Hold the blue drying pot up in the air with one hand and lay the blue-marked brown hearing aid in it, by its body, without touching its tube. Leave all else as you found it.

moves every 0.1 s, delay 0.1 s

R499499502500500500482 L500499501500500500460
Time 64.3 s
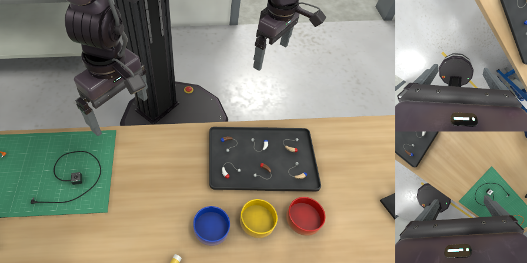C554 R456634361500600500433500425110e397536396 L543652424500600500433500425110e528629507

R502498500498500499500 L499499501498501498460
R506497496496500496500 L498498500496502495460
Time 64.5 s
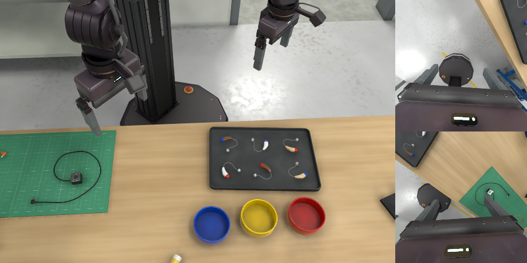C554 R456634360500600500433500425110e397536396 L543652424500600500433500426110e528629507

R511495490494500493500 L498497498493504492500
R518493484491500490500 L497495496490506489500
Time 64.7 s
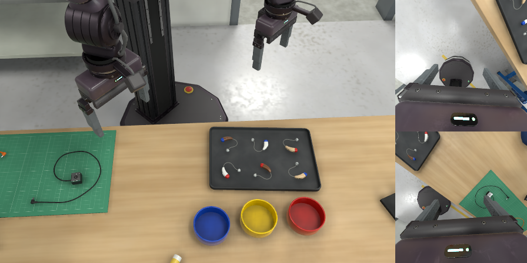C554 R458633359504600496433500425102e396536396 L542651423505600496432501427108e529629509

R522491480489500489500 L496495496489506488460
R524489478489500488500 L496495496489506487460
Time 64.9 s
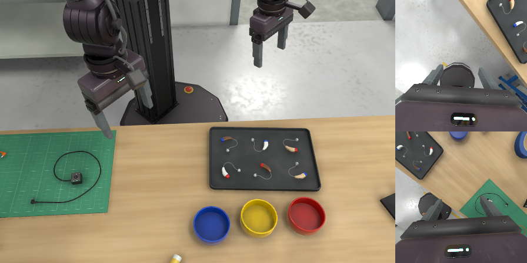C554 R464631353514598487433500425092e394536398 L541650422516598485428502431072e533630514

R525489478490500488500 L497495496489507487460
R525488478489500488500 L497495496489508487463
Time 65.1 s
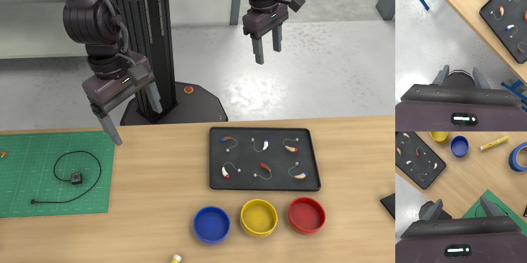C554 R468629349521596481433500425092e394536398 L541649421523595479425504434050e536630516

R524488478489500489500 L496495496489508487500
R524487478489500489500 L496495497489508487500
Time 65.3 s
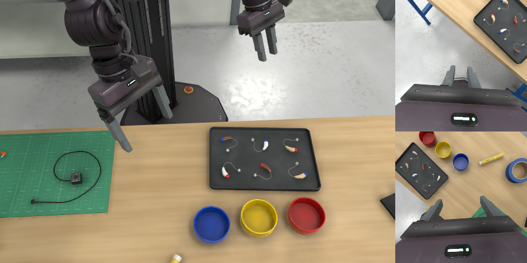C554 R475626342531591472433500425092e393538399 L540648419533588467421507439020e546627520

R524488478489500488500 L496495498489509488500
R524487478489500488500 L496495498489510488500
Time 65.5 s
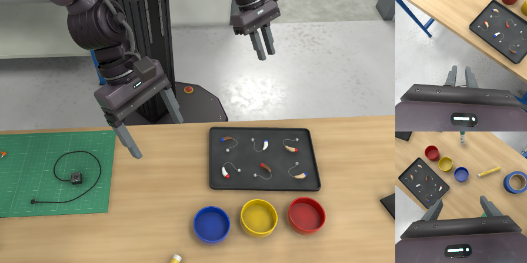C554 R479625339537587466433500425092e392539398 L539647419538583460419509443020e551625521

R523487478489500488500 L497496498490511489500
R524487478489500488500 L497496498490511490500
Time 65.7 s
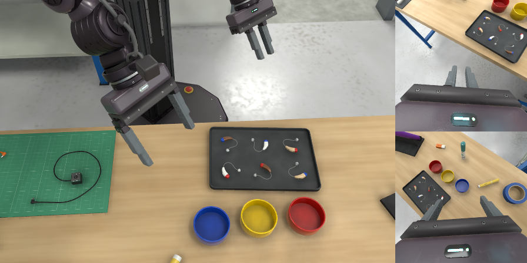C554 R485622333545580460433500425092e392541398 L538646418542576450415513448020e560620522

R522487480490500488500 L496496499490512491500
R520487482490500488500 L497497499490514492500
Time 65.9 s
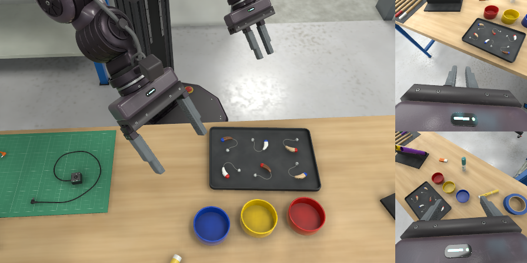C554 R491619327553570453433500425092e392545397 L538645417543566438411517457020e574607519

R515489487490500490500 L497498499491515493500
R509492493492500493500 L497497499492515494500
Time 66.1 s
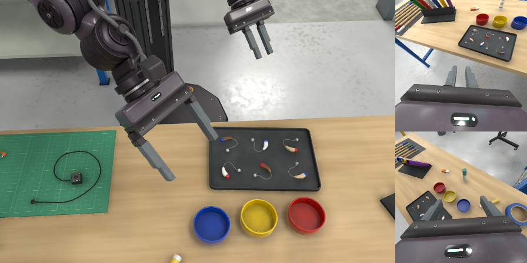C554 R495616323559562448433500425092e392547396 L537645417539559429408519466020e580596516

R504495497496500495500 L496497498492516496500
L496497496493517498500
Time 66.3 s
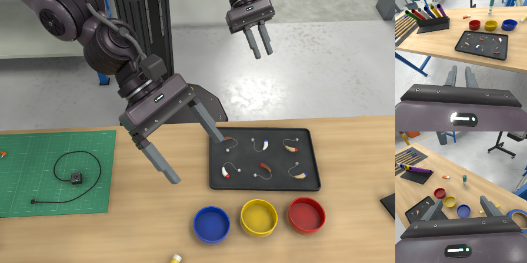C554 R496615322561558446433500425092e392547396 L537644416534555423406520473020e582591515

L495496494495518499500
L494495493496518500500
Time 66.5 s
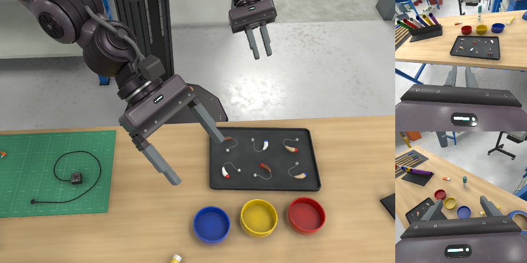C554 R496615322561557446433500425092e392547396 L536644414524550417403521485020e585584514

L493493490498519501500e507486510
R500499502 L491491486499519501500
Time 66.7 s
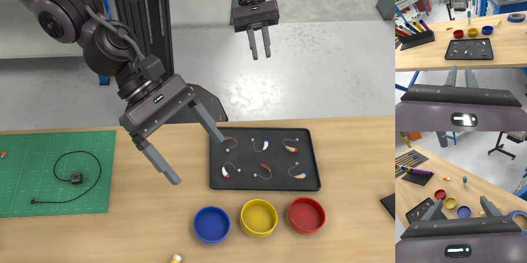C554 R496615322561557446433500425092e392547396 L534643412511548413402520498020e587582517

L490489483500519501500
L489488481502519501500
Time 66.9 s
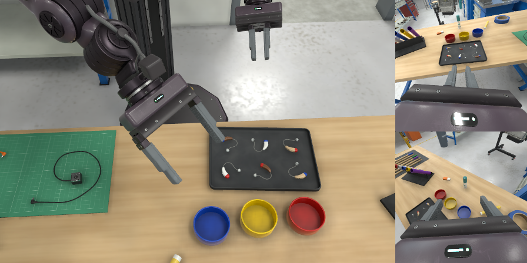C554 R496615322561557446433500425092e392547396 L532640407495548412403519516020e588577518

L488486480504518502500
L486484479505518502500e497479478
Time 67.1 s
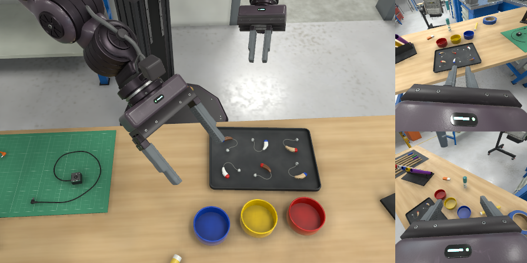C554 R496615322561557446433500425092e392547396 L530638404485549414405518527020e589575517

L486483477505518501500
L485483475506518501500
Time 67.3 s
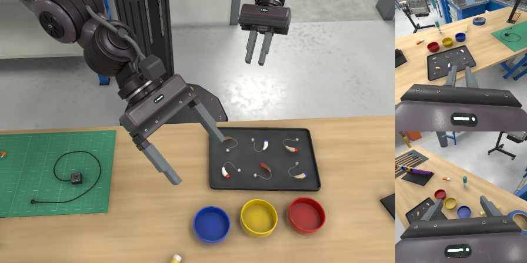C554 R496615322561557446433500425092e392547396 L527635398473552419410516540020e588571513

L484483475507518500500
L484481475507517500500
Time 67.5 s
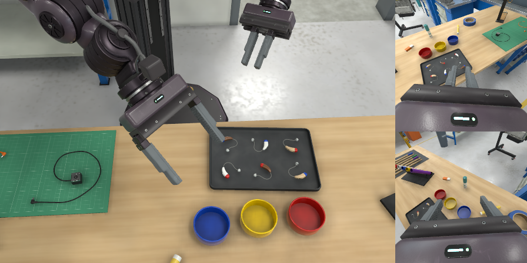C554 R496615322561557446433500425092e392547396 L522630391460557429418513556020e585565503

L484480475507517500500e480480463
L484481476507517499500e476479461
